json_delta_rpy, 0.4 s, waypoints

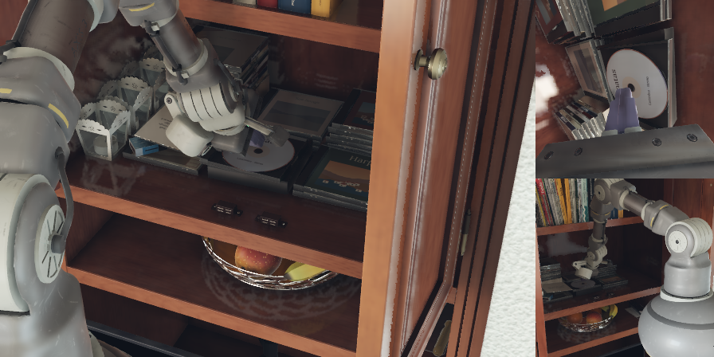R 700 51 66, 67 -1 -74, -74 1 -67, 0. Camera -406 -443 858, 75 32 -58, 39 -92 0

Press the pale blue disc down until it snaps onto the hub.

{"arm": {"position": {"x": -60.9, "y": 0.1, "z": 52.2}, "rotation": {"roll": -0.1, "pitch": 0.1, "yaw": 0.0}, "grip": 0.43}}
